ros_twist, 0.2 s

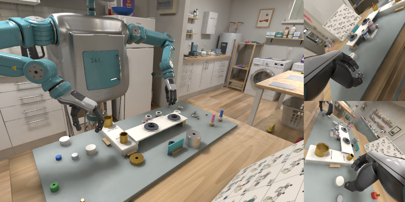R 410 -233 122, 2 2 -100, 71 70 2, 48, tips 15 15 125, 24 78 126, 6 78 126. L 346 296 54, 4 -2 -100, -91 42 -4, 29, tips 15 -25 124, 24 -69 126, 7 -69 126. Base. Camera 898 -439 436, -63 67 -39, 71 70 5

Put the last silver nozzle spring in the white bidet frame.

right_twist: {linear: {x: 0.000, y: 0.000, z: 0.000}, angular: {x: 0.00, y: 0.00, z: 0.00}}
right_gripper: {position: 0.049}
right_thumb: {thumb_x: 0.000, thumb_y: 0.000, thumb_z: 0.000}
right_index: {index_x: 0.000, index_y: 0.000, index_z: 0.000}
right_middle: {middle_x: 0.000, middle_y: 0.000, middle_z: 0.000}
left_twist: {linear: {x: -0.001, y: 0.004, z: -0.034}, angular: {x: 0.00, y: 0.00, z: 0.00}}
left_gripper: {position: 0.029}
left_thumb: {thumb_x: 0.000, thumb_y: 0.000, thumb_z: 0.000}
left_index: {index_x: 0.000, index_y: 0.000, index_z: 0.000}
left_middle: {middle_x: 0.000, middle_y: 0.000, middle_z: 0.000}
cmd_vel: {linear: {x: 0.000, y: 0.000}, angular: {z: 0.00}}
